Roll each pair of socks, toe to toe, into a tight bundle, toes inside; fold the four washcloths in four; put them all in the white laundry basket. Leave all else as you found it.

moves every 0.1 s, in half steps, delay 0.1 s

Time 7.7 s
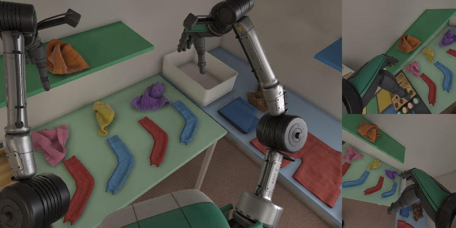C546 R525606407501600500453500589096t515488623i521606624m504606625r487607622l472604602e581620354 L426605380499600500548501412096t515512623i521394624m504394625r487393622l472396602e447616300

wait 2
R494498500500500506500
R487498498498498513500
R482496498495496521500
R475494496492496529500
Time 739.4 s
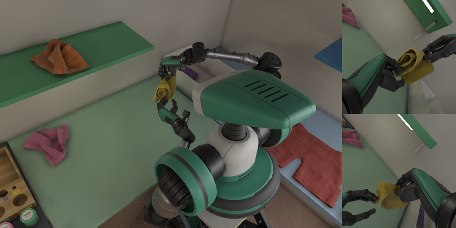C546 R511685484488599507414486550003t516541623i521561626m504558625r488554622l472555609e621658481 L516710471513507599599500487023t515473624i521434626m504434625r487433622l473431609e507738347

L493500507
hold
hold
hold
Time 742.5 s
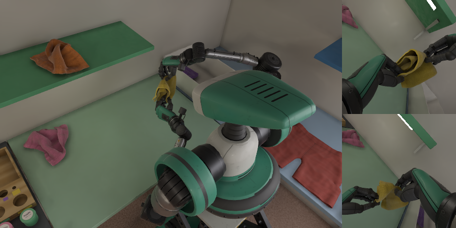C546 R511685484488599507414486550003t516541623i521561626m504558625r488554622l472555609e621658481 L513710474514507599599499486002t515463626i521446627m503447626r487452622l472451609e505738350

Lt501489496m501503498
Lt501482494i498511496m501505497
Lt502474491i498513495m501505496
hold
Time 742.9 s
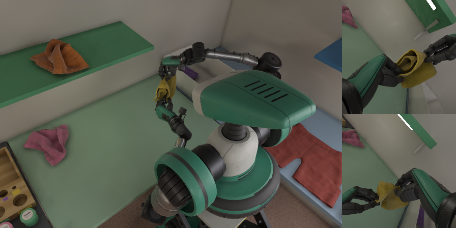C546 R511685484488599507414486550003t516541623i521561626m504558625r488554622l472555609e621658481 L513710474514507599599500486001t515464626i521448626m504449626r487453621l472451609e505738350

hold
hold
hold
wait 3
L490492493494508505500
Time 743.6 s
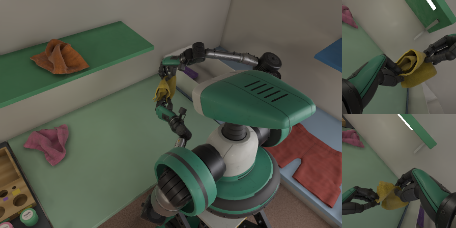C546 R511685484488599507414486550003t516541623i521561626m504558625r488554622l472555609e621658481 L513710474514507599599500486000t515463626i522447626m504449625r487453621l472451609e505738350

R501500499 L479482484485514511500
R501500499 L474478481484518512500
R500500500500502500500 L475478482484518512500
R501502501 L478478482484518512500
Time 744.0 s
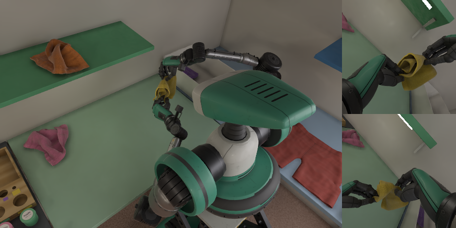C546 R511686484488599507414486550003t516541623i521561626m504558625r488554622l472555609e621658481 L510708472521516596598504478000t515463626i522447626m504449625r487453621l472451609e498736348

R503502500500502500500 L478476482484518512500
L477476484485518514500e431466493
R501500499499502501500 L478474485485518514500
R500502500497504503500 L482472487485518516500
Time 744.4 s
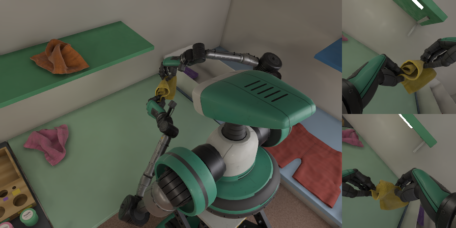C546 R511686484488599507415486551003t516541623i521561626m504558625r488554622l472555609e621659481 L505704468531529590593509465000t515463626i522447626m504449625r487453621l472451609e485731346

R500502500496504504500 L488472490485518519500
R503502500496502504500 L488470492485516519500
R504504499496502504500 L489466494488516519500
R501504499493502504500 L490466495488518519500
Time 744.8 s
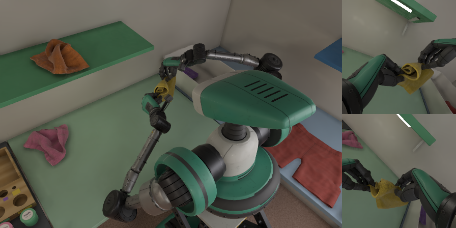C546 R511687484486599504417486553003t516541623i521561626m504558625r488554622l472555609e622659481 L502698465537543582586516452000t515463626i522447626m504449625r487453621l472451609e473722346

R501504499493502504500 L490468495488518519500
R501504499494502505500 L489468494485516519500e457448513
R501504499494504505500 L490466495485516519500e460448516
R501502499494504503500 L493466496488516519500e467450514
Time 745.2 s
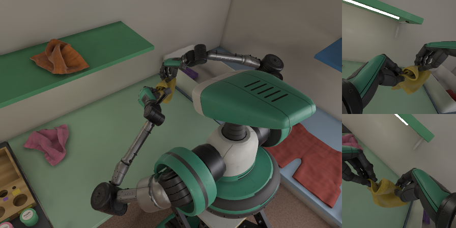C546 R512688484483599500418486555003t516541623i521561626m504558625r488554622l472555609e624660480 L500692464540557572577523440000t515463626i522447626m504449625r487453621l472451609e463712349

R502502496494502503500 L493466496488516519500e473456515
R500498494491504505500 L493464496491518522500
R499498493488504508500 L497464497492518524500
R496496493487504507500 L499464499493518525500
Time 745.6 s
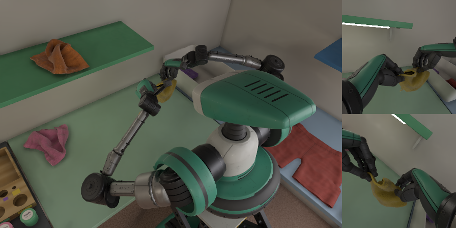C546 R512688483480598495420486558003t516541623i521561626m504558625r488554622l472555609e625661480 L498685463538568562565528429000t516463626i522448626m504449625r487453621l472451609e457703352

R495494491487506507500 L500462497493518525500
R493492490487506507500 L500462497493518525500
R496494490488506508500 L500464497495518524500
R497494491488506508500e506496497 L501466499495518524500
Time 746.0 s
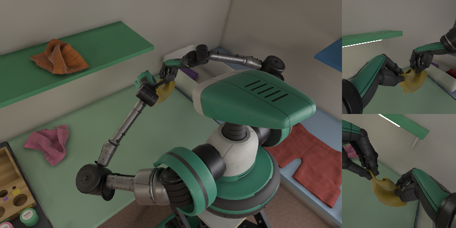C546 R510687481474596487423488562003t516541623i521561626m504558625r488554622l472555609e625662480 L498677462532578553550534420000t516463626i522448626m504449625r487453621l472451609e454694356

R497494491490504507500t501515494m501494498 L501470499495516524500
R499494496493504504500t501511496i500490497m501495498 L500478500497514517500
R499498499494502503500t501510496i500491497m501496498 L499484499500510508500
R500498500497502503500t500506498i500493498m500497499r500501500l500502500 L499490499501508507500
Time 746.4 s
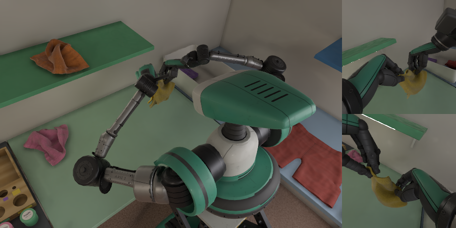C546 R510686479469593481426489566004t516541623i521561626m504558625r488554622l472555609e626661479 L497672461525585547534538414000t516463626i522447626m504449625r487453621l472451609e452687359

R500496500497502503500t499498500i500497499m500500499r500505500l500506500 L499494499500508506500
R503496500497502503500t499491501i500502499m500505500r500508499l500509500 L500496500501510504500
Rt499493501i500501500m500503500r500507500l500506500 L499494499501510504500
R501498501497500503500t499489501i500507500m500507500r500509500l500508500 L499496499500508506500
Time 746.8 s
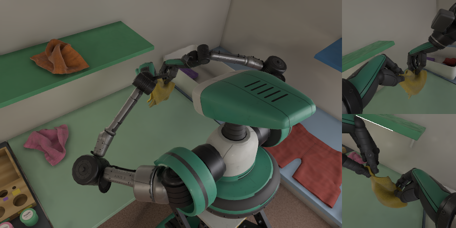C546 R510685479467592479427489567008t515537624i521560625m504560625r488558622l472560609e627661479 L497670461524586546526539412000t516463626i522447626m504449625r487453621l472451609e452686359

R500498500497502503500t500495500i500503500m500502500r500504500l500504500 L500494500500508506500
R504498502497502503500t500493500i500507500m500507500r500507500l501508500 L500494500501510504500
R510500505496502504500t500499500i500502500m500502500r500502500l501502500 L500494497501510504500
R519504512488504511500t500496500i500504500m500505500r500505500l500505500 L499494499500510506500
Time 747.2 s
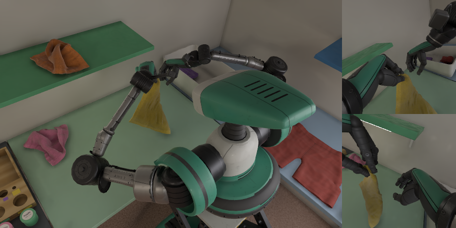C546 R510685479466591478428489568023t515528624i521566625m504565625r488566621l472568609e628662479 L497669461524587544519540410000t516463626i522447626m504449625r487453621l472451609e452685359

R529510517481506518500m500502500r500502500l500502500 L500490500500512506500
R535514520478506520500t500497500i500503500m500503500r500503500l500503500 L500488500500514506500e496488498
R536516521477506522500t500497500m500502500r500502500l500502500 L500490497500514506500
R535518520477506522500r500502500 L499492499500512506500
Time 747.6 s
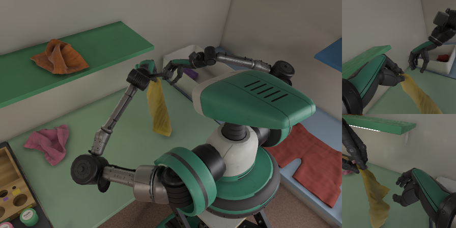C546 R515687482455584468431490572030t515524624i521570625m504570625r488570622l473572609e638665475 L497668461524588542509541409000t516463626i522447626m504449625r487453621l472451609e451684359

R529520514477506519500 L499492499501512504500
R521526505478506520500 L499494499500510503500
R511532498479506522500 L499496499499508501500
R505534490479508522500 L500496500500506500500
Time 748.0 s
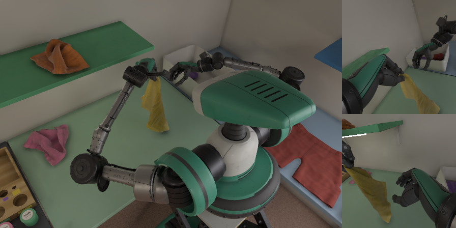C546 R520691485442569458436493576034t514522624i521571625m504571625r488572622l472573609e648667469 L496666461524589540500541409000t517463626i522447626m504449625r487453621l472451609e451683359

R502536485479508522500 L500498500500506500500
R499538482479506522500 L500500500500506500500
R499538482479506522500 L500500500500506500500
R499532484482506519500
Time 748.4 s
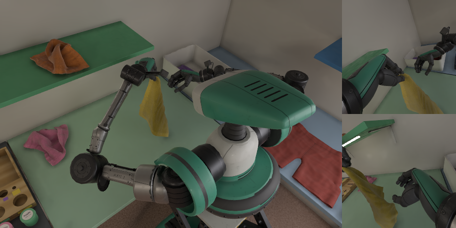C546 R521698482429552451441495580034t515522624i521571625m504571625r488572622l472573609e651669466 L496666461526589538496540409000t517463626i522447626m504449625r487453621l472451609e451683359

R500528486485504516500 L500498500500504500500
R499524487487502515500
R498520489488502511500 L499498499500502500500e497500497
R496514493493500507500 L499502501500502500500e500494492
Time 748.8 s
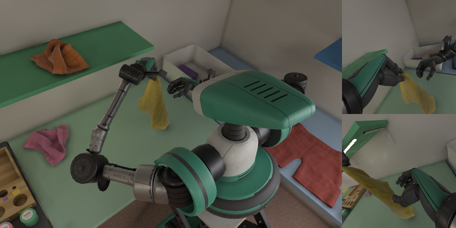C546 R520704479422536449444497583034t515522624i521571625m504571625r488572622l472573609e652671465 L497666460527589538493541409000t517463626i522447626m504450625r487453621l472451609e451684360

R499508496496502507500
R503520492493502507500 L502508496499502499500
R500512494494502508500
R499514496493502507500 L499500501500502500500
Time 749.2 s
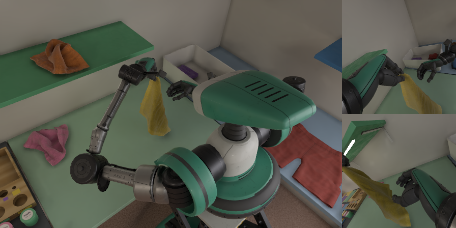C546 R520706477420530448445498584034t515522624i521571625m504571625r488572622l472574609e652676465 L497666460528589537492541409000t517463626i522447626m504450625r487453621l472451609e451683359

R500510497494502505500
R501504499497502506500
hold
R501502499
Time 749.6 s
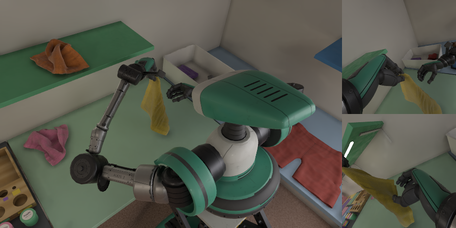C546 R520708477418524448446499584034t515522624i521571625m504571625r488572622l472574609e653683462 L496666461528589537491541409000t517463626i522447626m504450625r487453621l472451609e451683359

hold
hold
R500498500
hold
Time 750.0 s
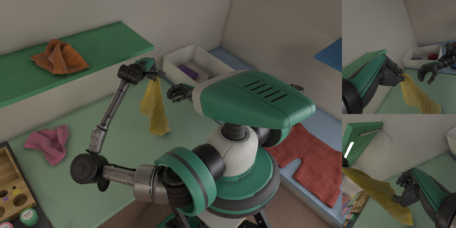C546 R520709477418524448447499584034t515522624i521571625m504571625r488572622l472574609e653683462 L496666461528589537491541409000t517463626i522447626m504450625r487453621l472451609e451683359

hold
hold
hold
hold
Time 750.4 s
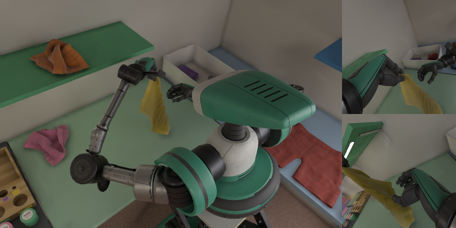C546 R520709477418524448446499584034t515522624i521571625m504571625r488572622l472574609e653683462 L496666461528589537491541409000t517463626i522447626m504450625r487453621l472451609e451683359

hold
hold
hold
hold
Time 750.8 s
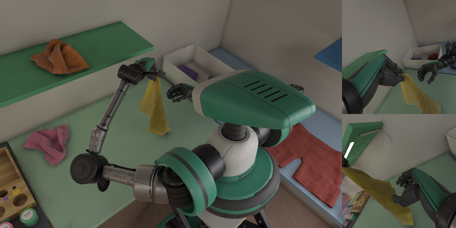C546 R520709477418524448446499584034t515522624i521571625m504571625r488572622l472574609e653683462 L496666461528589537491541409000t517463626i522447626m504450625r487453621l472451609e451683359

hold
hold
hold
hold
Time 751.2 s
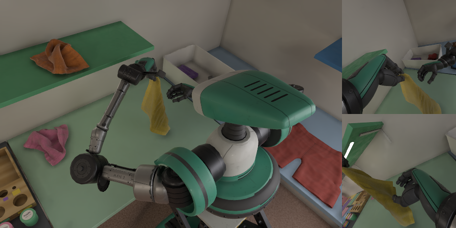C546 R520709477418524448446499584034t515522624i521571625m504571625r488572622l472574609e653683462 L496666461528589537491541409000t517463626i522447626m504450625r487453621l472451609e451683359

hold
hold
hold
hold
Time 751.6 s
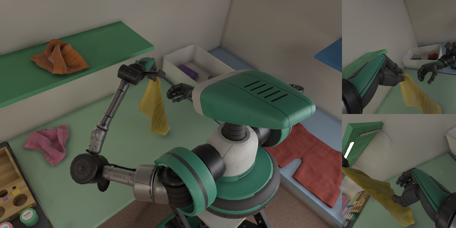C546 R520709477418524448446499584034t515522624i521571625m504571625r488572622l472574609e653683462 L496666461528589537491541409000t517463626i522447626m504450625r487453621l472451609e451683359

hold
hold
hold
hold
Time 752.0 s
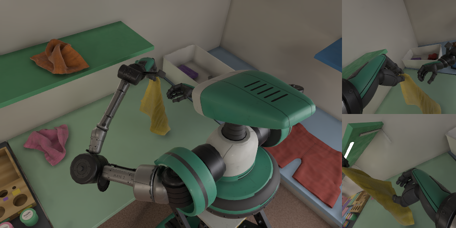C546 R520709477418524448446499584034t515522624i521571625m504571625r488572622l472574609e653683462 L496666461528589537491541409000t517463626i522447626m504450625r487453621l472451609e451683359

hold
hold
hold
hold
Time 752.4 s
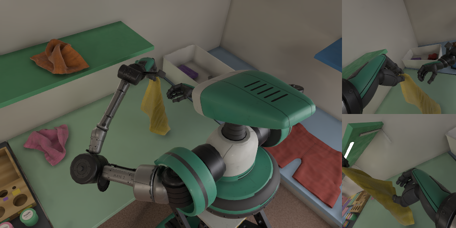C546 R520709477418524448446499584034t515522624i521571625m504571625r488572622l472574609e653683462 L496666461528589537491541409000t517463626i522447626m504450625r487453621l472451609e451683359

hold
hold
hold
hold
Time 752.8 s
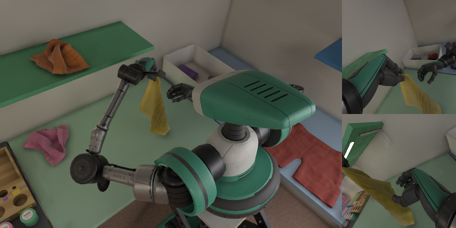C546 R520709477418524448446499584034t515522624i521571625m504571625r488572622l472574609e653683462 L496666461528589537491541409000t517463626i522447626m504450625r487453621l472451609e451683359

hold
hold
hold
R496498507500492497500t500501500r500499500 L502498493500510500500
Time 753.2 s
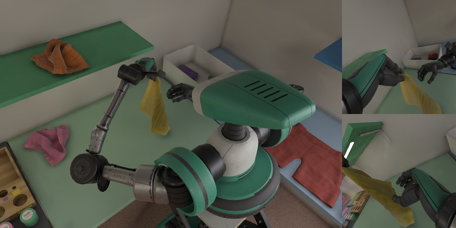C546 R520709477418524448446499584034t515522624i521571625m504571625r488572622l472574609e653683462 L496666461528589537491541409000t517463626i522447626m504450625r487453621l472451609e451683359

R492496512503484494500l500499500 L505498487500518500500
R491496517504482493500t501505500i500498500m500499500 L503498486500520500500
R490498515504482493500t500502500i500499500m500498500r500499500 L503498486500520500500
R491496514506482495500t501504500i500497500m500499500e478520512 L503498486500522500500
